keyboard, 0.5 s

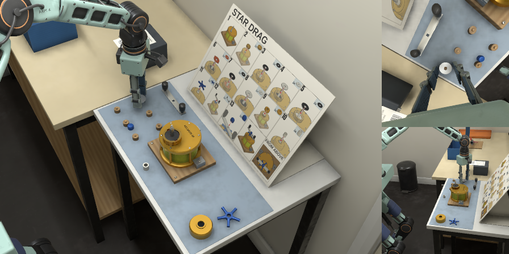R -140 1045 1016, 0 100 0, -18 0 -98, 45. Base. Camera 1857, 1 76 65, 100 -1 0

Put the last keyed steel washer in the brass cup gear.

> r3 x14
